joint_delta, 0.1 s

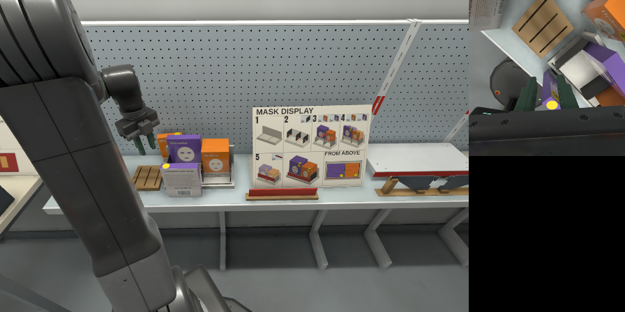R joints 10 26 86 -1 68 -27, 502 -142 192, 0 -1 -100, 30 -96 1, 29. Torso joints 385. Base. Head -36 42. Camera -101 -50 653, 60 -43 -67, -59 -81 0

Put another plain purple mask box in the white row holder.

R451521469505509632500 B500500500
